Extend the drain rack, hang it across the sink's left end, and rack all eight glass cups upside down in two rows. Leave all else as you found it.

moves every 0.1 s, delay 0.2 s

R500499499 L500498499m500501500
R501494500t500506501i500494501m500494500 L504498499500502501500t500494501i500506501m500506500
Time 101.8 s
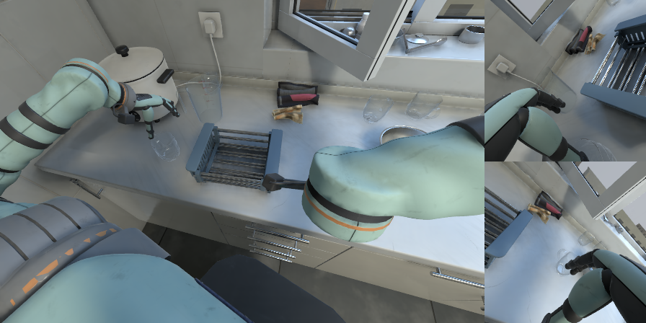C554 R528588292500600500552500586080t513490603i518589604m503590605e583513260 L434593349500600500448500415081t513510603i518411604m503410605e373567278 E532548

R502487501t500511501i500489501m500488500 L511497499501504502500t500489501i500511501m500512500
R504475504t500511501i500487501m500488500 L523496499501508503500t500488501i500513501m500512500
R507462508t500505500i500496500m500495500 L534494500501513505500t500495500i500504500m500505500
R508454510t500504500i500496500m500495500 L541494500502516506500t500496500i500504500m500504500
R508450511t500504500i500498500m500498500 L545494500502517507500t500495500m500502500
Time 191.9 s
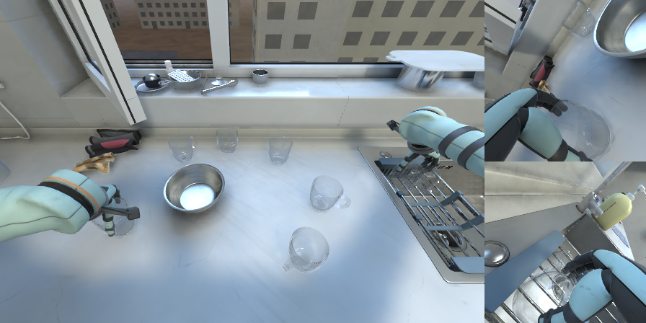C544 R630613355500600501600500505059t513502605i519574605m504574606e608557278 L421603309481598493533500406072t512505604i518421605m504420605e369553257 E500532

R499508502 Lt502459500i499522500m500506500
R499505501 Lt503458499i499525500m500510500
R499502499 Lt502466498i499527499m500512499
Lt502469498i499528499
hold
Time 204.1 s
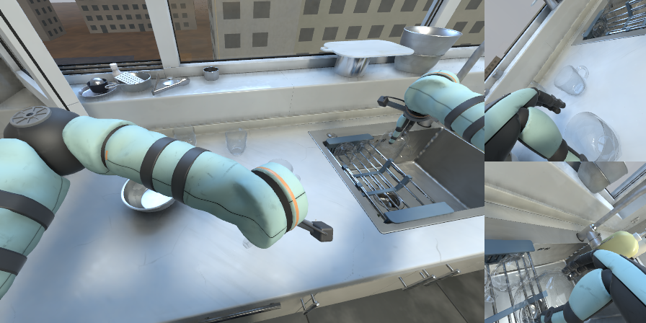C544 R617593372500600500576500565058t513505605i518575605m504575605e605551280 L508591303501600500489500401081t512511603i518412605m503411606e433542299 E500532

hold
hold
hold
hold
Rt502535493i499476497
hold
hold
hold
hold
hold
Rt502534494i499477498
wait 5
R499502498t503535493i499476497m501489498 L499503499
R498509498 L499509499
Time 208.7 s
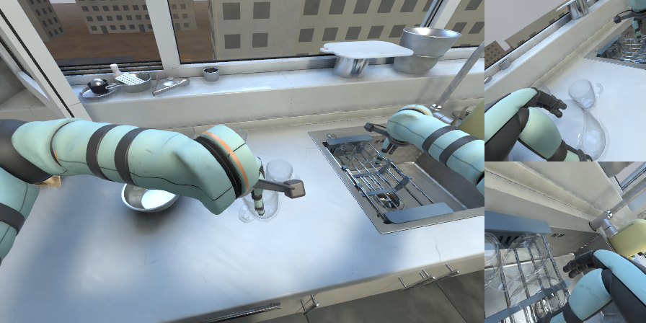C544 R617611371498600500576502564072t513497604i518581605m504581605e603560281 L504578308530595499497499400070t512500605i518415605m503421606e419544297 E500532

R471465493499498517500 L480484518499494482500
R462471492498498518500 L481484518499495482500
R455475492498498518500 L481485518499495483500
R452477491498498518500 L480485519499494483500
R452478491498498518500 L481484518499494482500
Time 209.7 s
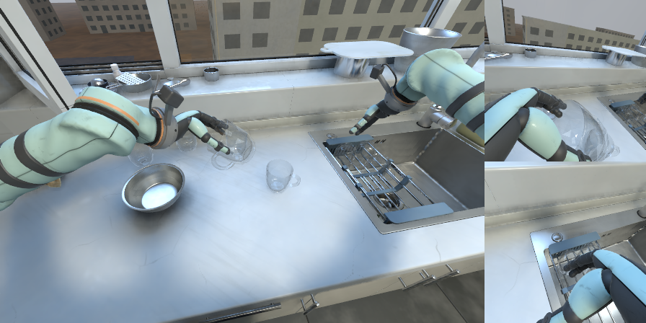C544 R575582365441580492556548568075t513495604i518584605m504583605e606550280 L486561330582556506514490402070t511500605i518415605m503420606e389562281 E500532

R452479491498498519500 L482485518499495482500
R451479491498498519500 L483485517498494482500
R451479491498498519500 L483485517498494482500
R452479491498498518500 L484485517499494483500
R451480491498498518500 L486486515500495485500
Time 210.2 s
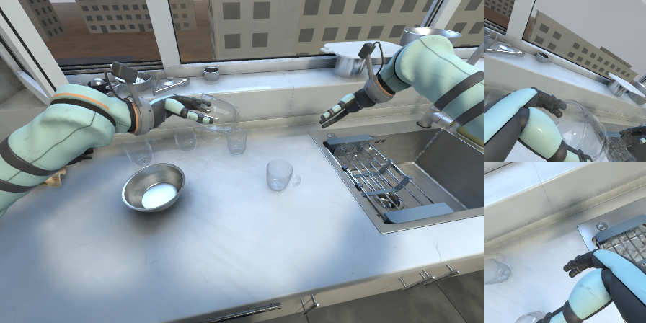C544 R548570360418555487533566568075t513495604i518584605m504583605e604550282 L477552340595527514520480404070t512500605i518415605m503421606e384569275 E500532

R451479492498498519500 L489489510500496489500
R452479492498498519500 L493493506499498492500
R452479491498498518500
R452480490498498518500
R454481491499499518500
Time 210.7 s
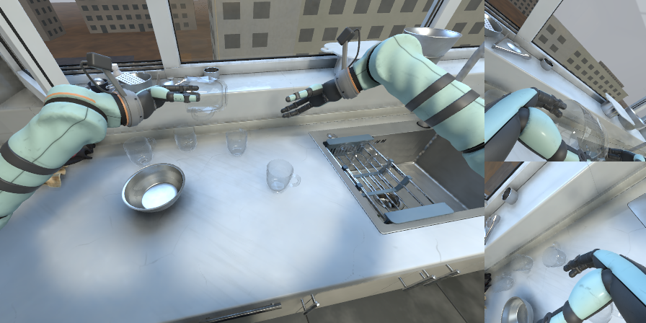C544 R521558356405524482507575566075t513495604i518584605m504583605e598553286 L471547347598506520521475406070t512500605i518415605m503421606e384574273 E500532

R458482492499499517500 L500498499
R469486494499499512500 L500498499
R480491495499499508500 Lt505465497i498526503
R491495496
R498497498
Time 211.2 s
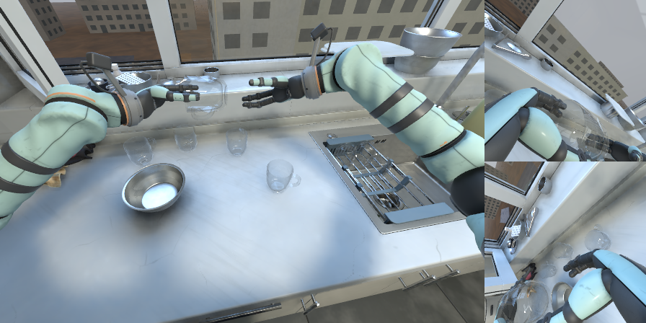C544 R499549353402497479484576563075t513495604i518584605m504583605e590559291 L471547347598506520521475406070t512500605i518415605m503421606e384574273 E500532

hold
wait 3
R501499498 L501498498
R502499498
R502499499
hold
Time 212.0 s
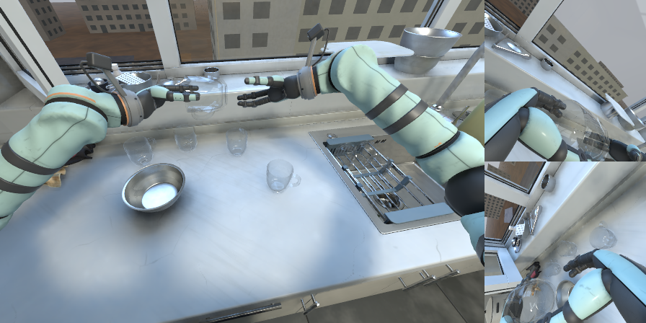C544 R498548352402495479482576563075t513495604i518584605m504583605e588560291 L471547347598506520521475406070t512500605i517414605m503421606e384574273 E500532

L501498499
hold
R497499497501500501500
R492499496501501502500
R486500494500503503500
R479501492500504503500
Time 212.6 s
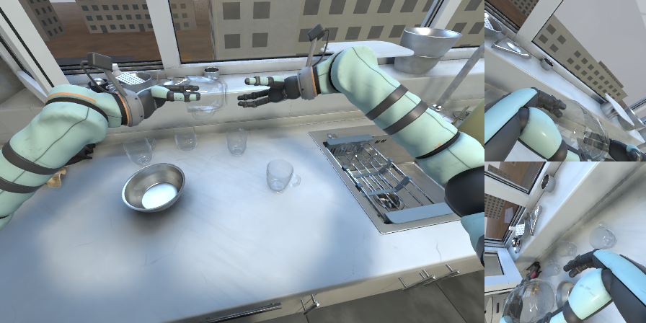C544 R498548352402494479482575563075t513495604i518584605m504583605e588560291 L471547347598506520521475406070t512500605i517414605m503421606e385574273 E500532

R476500492501504503500
R478498493
R483498495500501501500t500506500i500494500m500494500
R488497497t500512500i500489500m500488500
R494497497t500512500i500489500
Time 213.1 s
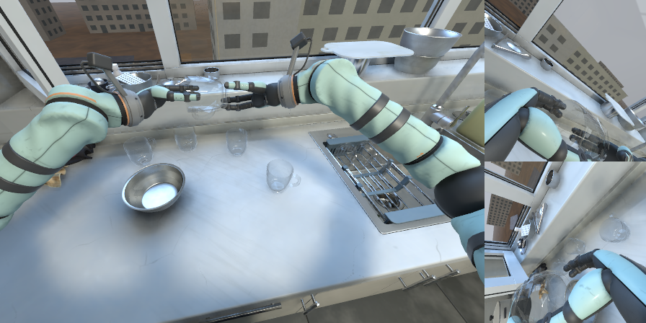C544 R487549350402490484482574565075t513495604i518584605m504583605e585562293 L471547347598506520521475406070t512500605i517414605m503421606e385574273 E500532

Rt500507501i500497501m500499500 L501497498
R500497498t500520500i499489501m500496500 L501497498
R500496498t501533496i499480499m500491499 L501497499
Rt502534495i499477499m500489499 L502497499t501482501i500513503m500504500
R500497498t503535493i499475497m500487498 L502497498t501500500i500501500m500501500
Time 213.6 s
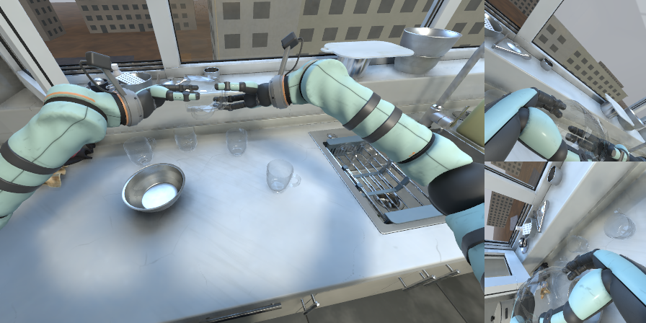C544 R484548349402489485482574565060t513503605i518577606m504576605e583561293 L471546347598506520521475406070t513501605i517415605m503421606e384574273 E500532

R500496498m500487498 L502496498t500501500i500499500m500499500
Lt501500500m500498500
R500497499 L502497498t500500501m500497500
R500497499 L502497499t500500501m500497500
R502497499 L499497498t501506499i501500500m500491500
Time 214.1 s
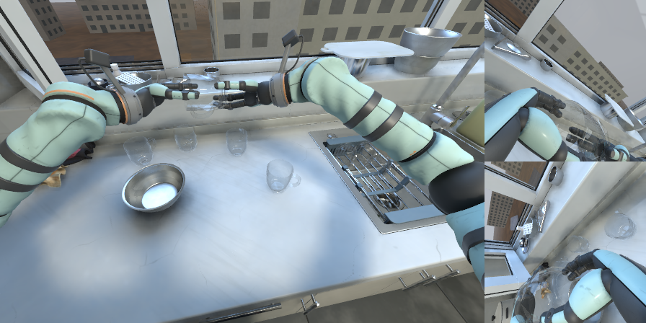C544 R484547349402489485482574565058t512505605i517576606m503575605e583560293 L471546347598506520521474406076t512505604i517412605m503420606e384574273 E500532

R506498499 L494497497t501505499
R515500500501500499500 L487497496500499501500t501504499i501499500e494500493
R525501502502499496500 L479498496499499503500t500501499
R534503504503498492500 L476501499498499506500t500499500
R539506506504498488500 L476504503496499510500
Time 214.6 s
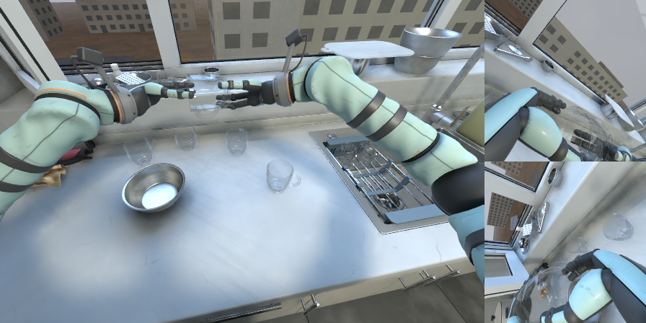C544 R487548350402490485482574565058t512505605i517576606m503575605e585561293 L468545347598506521521475406081t513512603i518413605m503411606e383573271 E500532

R542509506505498485500 L478508506495499514500
R544510506506497484500 L479509508494498516500
R543510506506497484500 L480510509493498517500
R543509506506497483500 L480509509494498517500
R543509506506497483500 L479509509494497517500
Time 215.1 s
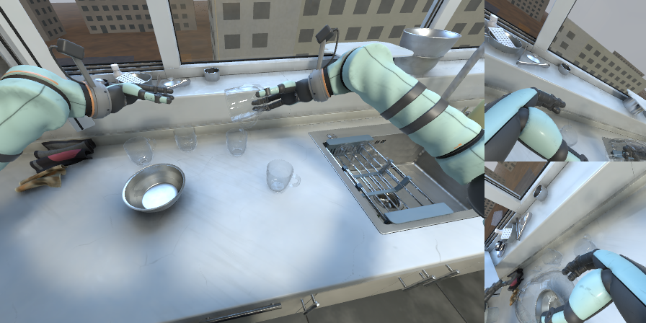C544 R508553353403514481496571571058t512505605i517576606m503575605e594557288 L455550349594527521529472408081t513510603i518411604m503411606e377564267 E500532

R542510506506497483500 L480510509494497517500
R542510506506497483500 L480510509494498517500
R542510506506497483500 L480510509493498517500
R542510506506497483500 L481509509493498517500
R542510505506497483500 L481510509494498517500
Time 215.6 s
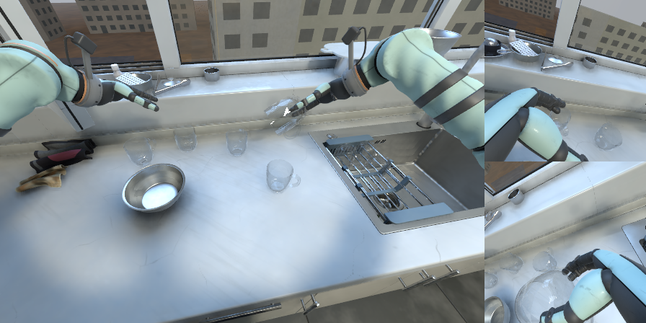C544 R532561357414546479513560579058t512505605i517576606m503575605e600551285 L443557355579558520541473413081t513511603i518411604m503410606e377555270 E500532

R542510505506497483500 L481510509494497517500
R542510506506497483500 L481510510494497517500
R541510505506497483500 L481510510494498517500
R541511505506497483500 L480511509494498517500
R541511505506497484500 L481511509494498517500
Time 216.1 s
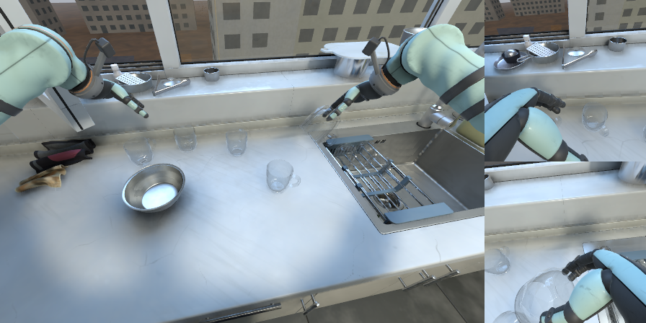C544 R555569361434573481525545586058t512505605i517576606m503575605e604549282 L431564361556582513553477418081t513511603i518411604m503410606e382550275 E500532

R541510506506497484500 L481511510494498518500
R541510505506497483500 L481511510494498517500
R541511505506498483500 L481511510494497517500
R538512505507498483500 L482514509494497517500
R535515504507497483500 L485518507494498517500
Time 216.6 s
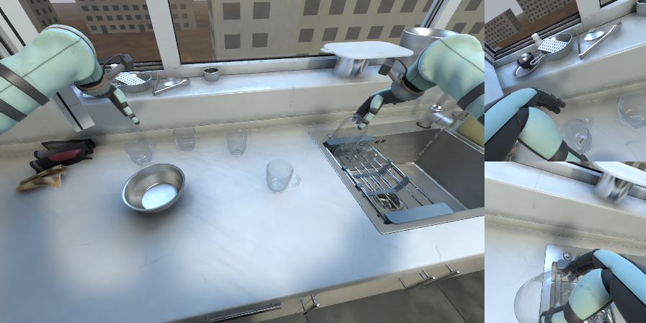C544 R579576365461591488531526591058t512505605i517576606m503575605e607549278 L419572367527596504562486423081t513511603i518411604m503410606e389547282 E500532

R528519503506497484500 L490523505494498516500
R517525502505498485500 L495530503495498515500
R508525500505498488500 L498529501496499512500
R502519499503498491500 L499522500497499508500
R499510498502499495500 L500511498499499505500
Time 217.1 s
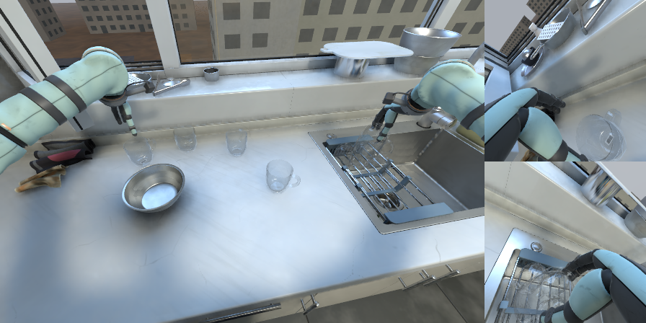C544 R597587368491600497532506595058t513505605i517576606m503575605e611553275 L411584371497600492568497426081t513511603i518411604m503410606e397550288 E500532

R498503498 L500504498
hold
hold
L500498498
hold
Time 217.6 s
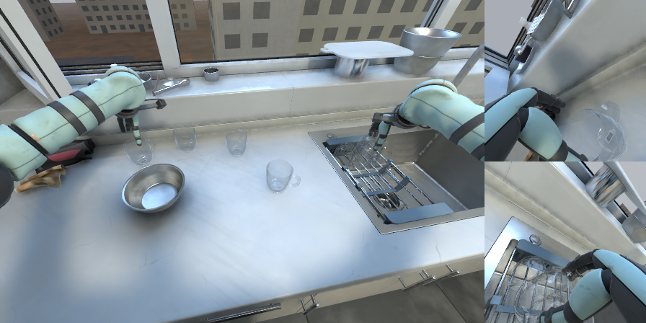C544 R598594368500600500530500595058t513505605i517576606m503575605e612556273 L411591371488599490569500427081t513511603i518411604m503410606e400553290 E500532

hold
R498497498
hold
R499497499
hold
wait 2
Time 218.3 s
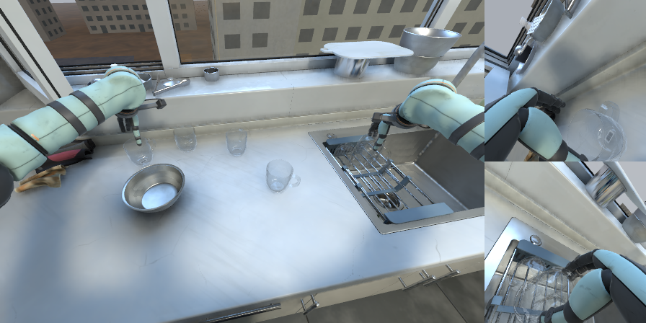C544 R598594368499600500530500595058t513505605i517576606m503575605e612556274 L411591371488599490569500427081t513511603i518411604m503410606e400553289 E500532

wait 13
Rt502535493m502488499
hold
hold
hold
R500502498 L499503498
R501509497500499501500 L499509498
R501518497 L499514499499500500500
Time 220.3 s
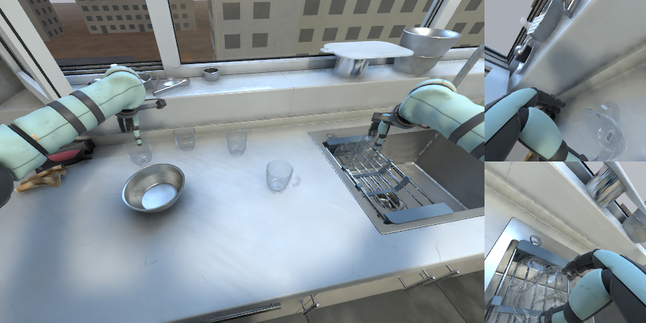C544 R598594368499600500530500595058t513505605i518576606m504575605e611556274 L411591371488599490569500427081t513511603i518411604m503410606e400553289 E500532

R500525498 L499517499499499500500
R500529499 L499518499
R499529499 L499517499t500492502i500505501m500503500
R499525498 L499511498t500486502i500510501m500508500
R500520498 L500506498t500486501i500514500m500511499
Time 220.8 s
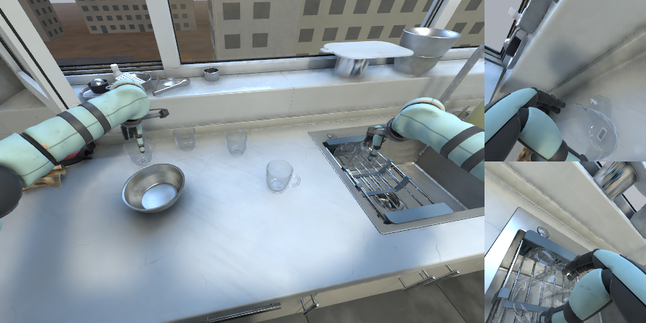C544 R598605368498600500529500596058t513505605i518576606m504575605e612561273 L411600371489599488569500428081t513511603i518411604m503410606e400557290 E500532

R500516498 L499503498t499500500i500510500m500511500
R499511498 L499501498t500495501i500503501m501500500
R499507499 Lt501479501i499511502m500501501
R499503499 Lt503462498i499519501m500505500
Lt503462496i499524500m500510500
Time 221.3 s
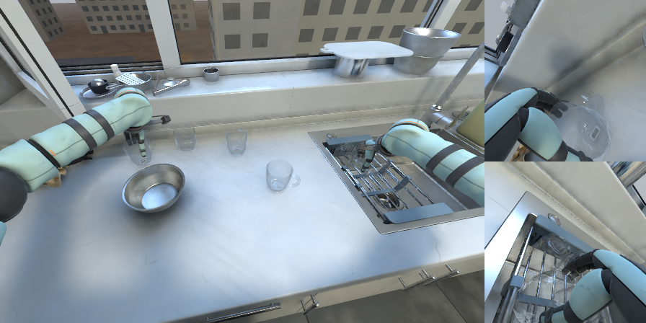C544 R598617368499600500529500596058t513505605i518576606m504575605e611567273 L410603371488599489569500428071t512504604i518421605m503421605e401559290 E500532

Lt503463495i499527499m500512499
hold
hold
Rt501518499i499488500m500494500 L498496499m501511499
Rt499500500i500499500m500499500 L498489499
Rt500499500i500501500m500501500 L499476498501500497500
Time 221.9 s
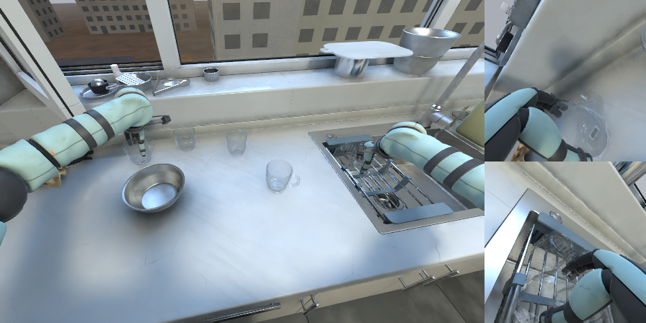C544 R598619368498600500529500596058t513505605i518576606m504575605e610568273 L411603371489599489569500428066t513498605i518420605m503420605e400559290 E500532

Rt500499500i500502500m500502500 L500465497503501494500
R499495498t500499500i500502500m500503500 L501457496505501490500
R499492498t500498500i500503500m500503500 L503456494506501487500
R499485499500499501500t500497500i500502500 L508464491507501484500
R499476499499499502500i500501500 L514472489507501483500
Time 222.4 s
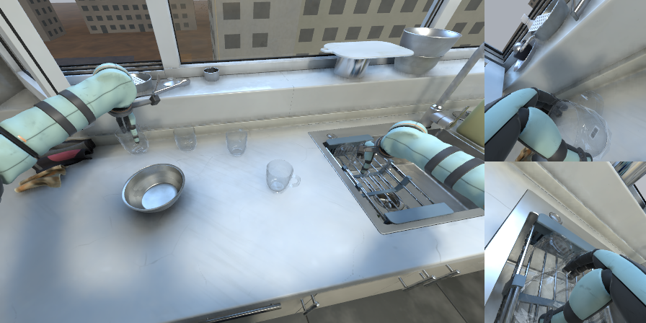C544 R598618368499600500529500596064t512502605i518578606m504578606e611567273 L411588370500600494568496427066t513498605i519420605m503420605e397554288 E500532

R497466499498500505500 L518478487507501483500
R493459498497500509500t500496500i500503500m500504500 L520482486507501483500
R482459496496500513500i500504500m500505500 L520484486507501482500
R471464494495500516500 L521484486507502482500
R461470493494500517500 L521484486507502482500
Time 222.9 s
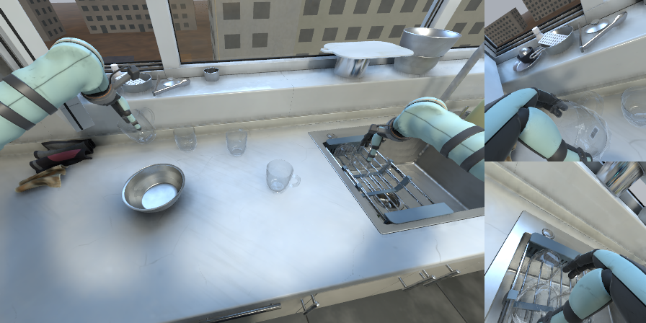C544 R596602368488599497528507596072t512497605i518582606m504581606e611562273 L421575365530595507563485424066t513498605i519420605m503420605e388550281 E500532

R455474493494500517500 L521485486507501482500
R453475493494499517500e490492511 L521485486508501482500
R453475492494499517500 L521485485508501482500t504464495e489505488
R453474492495500518500 L521485485507501482500
R453475492495500518500 L522485486507502482500
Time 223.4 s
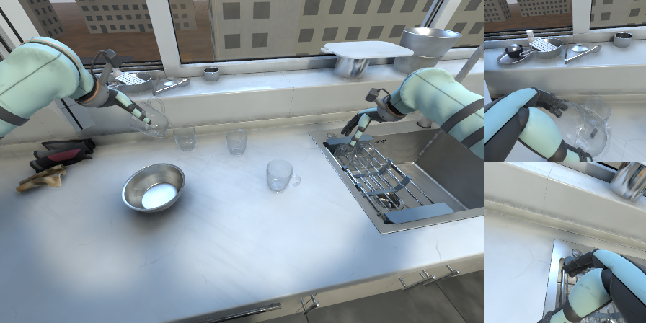C544 R572587364458590486523525594076t512495605i518584606m504584605e608556277 L434567358559578518555477420066t512498605i518420605m503420605e380552273 E500532

R452476492494500517500 L522485486507502482500
R453476493494500517500 L521485486507501482500
R453476492494499518500 L522485486508501482500
R452476492495499518500 L522486486508502483500
R453477492495500517500 L522486487507502483500
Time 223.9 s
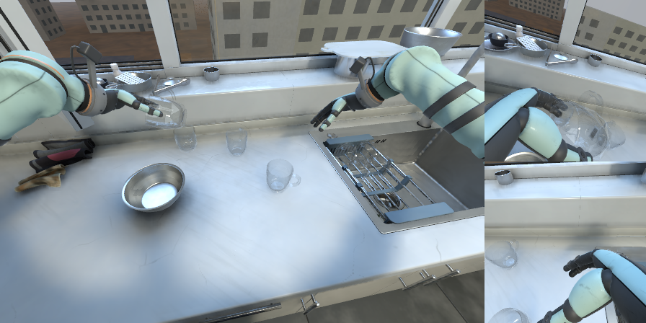C544 R545573360432570477512541590076t512495605i518584606m504584605e603554282 L446558351582552525544471415066t513498605i518420605m503420605e376555267 E500532

R453477492494500517500 L522486487507501482500
R453476492494500518500 L522486487507501483500
R453476492495500518500 L520487488507502485500
R452477492495500517500 L515490491505501488500
R453477492495500517500 L510493493503501492500
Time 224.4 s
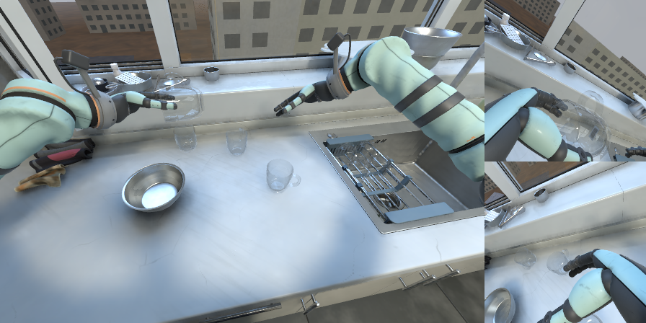C544 R518560356414541471496552585076t512495605i518584606m504584605e595555288 L459551345594520528533471410066t513498605i518420605m503420605e375564265 E500532

R454477492495500517500
R458479492495500516500 L501498498501500499500
R468484493496500512500
R480490495498500508500 L501498499
R491494497499500504500
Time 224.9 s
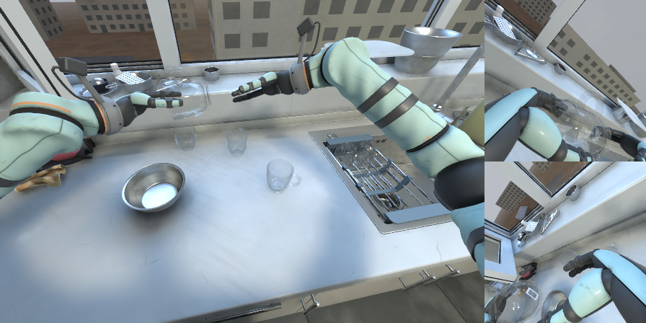C544 R493548352406511468479556580076t512495605i518584606m504584605e584558293 L462548343596510528529472409066t513498605i518420605m503420605e377569265 E500532

hold
hold
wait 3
R502499498
hold
R502499499
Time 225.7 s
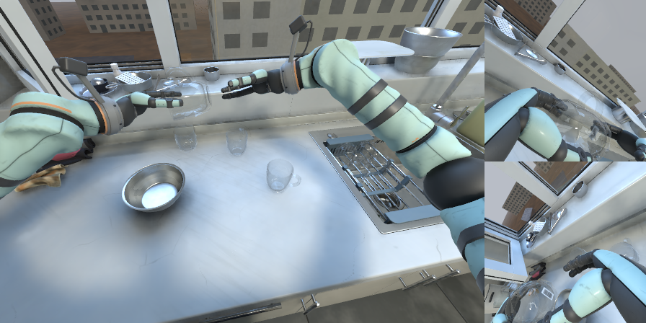C544 R489546352406506468476557579076t512495605i518584606m504584605e581559294 L462548343596510528529472409066t513498605i518420605m503420605e377570265 E500532

hold
hold
hold
B500498496
B499492484
B499483467
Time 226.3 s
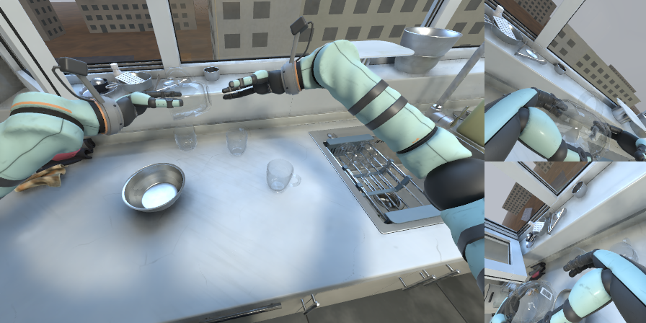C544 R490546352406506468476557579076t512495605i518584606m504584605e582560294 L462548343596510528529472409066t513498605i518420605m503420605e377569265 E500532

B498475452
B497469441
B497467436
B497467436
B497470441
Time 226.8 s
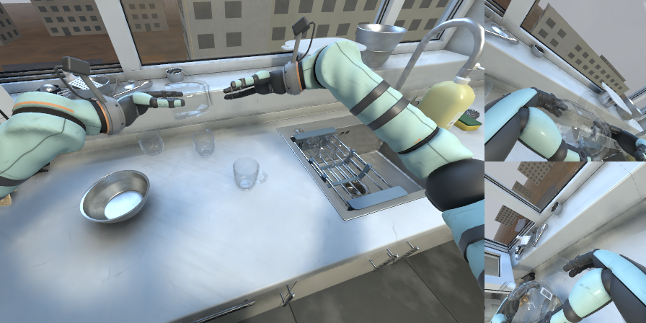C544 R491547352405506468477557579076t512495605i518584606m504584605e583560294 L463549343596510527529472409066t513498605i518420605m503420605e378569266 E500532

B497475451
B498482466
B499491483
hold
hold
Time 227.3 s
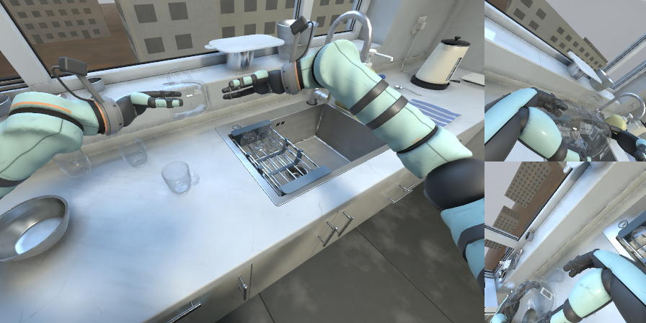C544 R489546352405505468476556579076t512495605i518584606m504584605e580559294 L462548343596510528529472409066t513498605i518420605m503420605e375569265 E500532

hold
hold
hold
R497500496
R488501494501501501500
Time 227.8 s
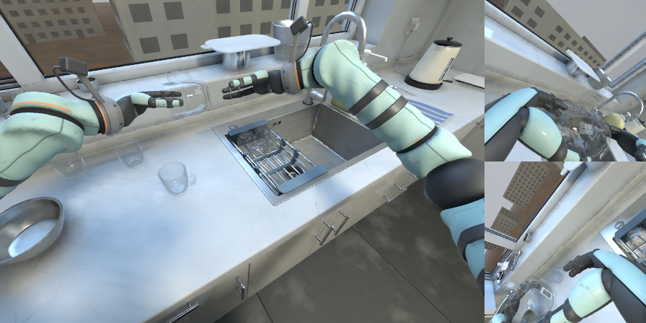C544 R490546352406506468477557579076t512495605i518584606m504584605e582560294 L462548343596510528529472409066t513498605i518420605m503420605e377569265 E500532

R480503493501502502500
R475504491501502503500
R476502491
R480501491501501501500t500502500i500498500m500498500
R486500494t500507500i500492500m500492500
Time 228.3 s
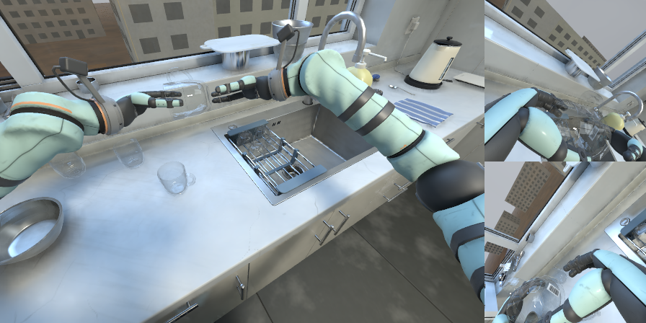C544 R482548350405504470477555580076t512495605i518584606m504584605e579561295 L462548343596510528529472409066t513498605i518420605m503420605e377569265 E500532

R491499495t500511500i500489500m500489500
R496498497t500510500i500490500m500489500
R500497498t500504500i500498500m500500499 L501497499
Rt501519500i499490500m500497499
R501497498t502533497i499481499m500492499 L502497499t502473498i498520500m501508500
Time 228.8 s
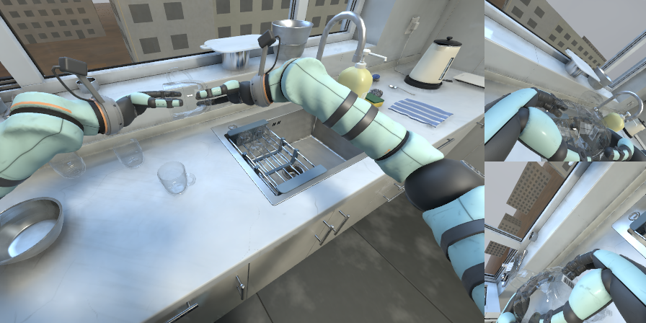C544 R474549347404503471477554581061t512501605i518576605m504575606e575561296 L462548343596510528529472409066t513498605i518420605m503420605e377569265 E500532

R501496498t502535495i499478498m500490499 L501496498t501491500i499507501m500503500
Rt503536493i499475497m500487498 Lt500501500i500499500m500499500
R500497499 Lt500501500m500499500
R500497499 L502497499t500501500i501499500m500498500
Rm501488499 L502496499t500502500i500499500m500498500
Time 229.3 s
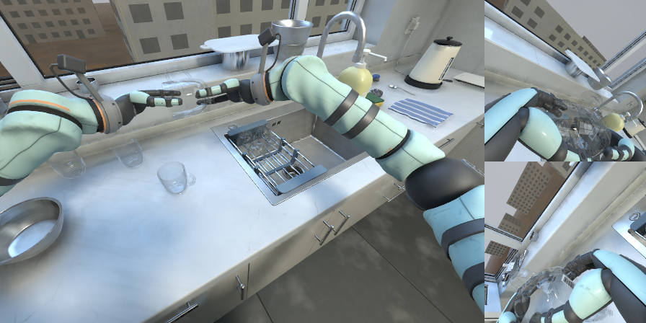C544 R474548347404503471477554581058t512504605i518576605m503575605e575561296 L462548343596510528529472409068t513500605i518419605m503419605e377569265 E500532

R502497499 L500496498t501506500i500495500m500495500
R506496500 L496496497t500509499i500493499m501493500
R511497501 L491497495500500501500
R519500503501500497500 L484498494500500503500
R526502506502500493500 L481500493499500505500
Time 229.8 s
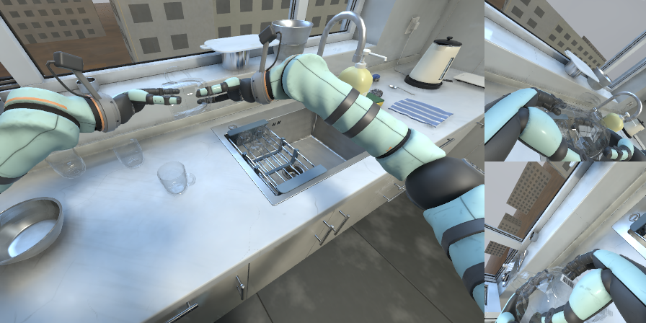C544 R475547348404503471477554581058t512505605i518576605m503575605e576561296 L461547343596510528529472409081t513507604i518412605m503413605e376568265 E500532

R531506507503501488500 L485503494498501510500i499501500
R532509507504501484500 L492507497497501515500
R532511507504501482500 L496510499496501517500
R532512508504502482500 L498511499496501518500
R531512507504502481500 L499511499496501519500
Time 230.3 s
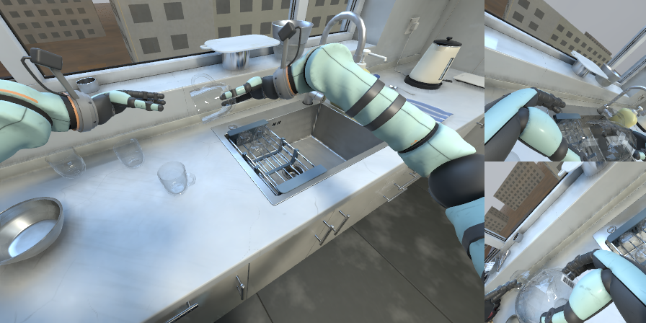C544 R489551351406521472487554583058t512505605i518576605m503575605e583557294 L453549341593524526532474409081t513510603i518412604m504410605e371560259 E500532

R530512507505501481500 L499511498495502519500
R530512507505501481500 L499512498495502519500
R530513507504501482500 L499512499496501519500
R531512507504501482500 L499511499496501519500
R531512507505502481500 L499511499496501519500
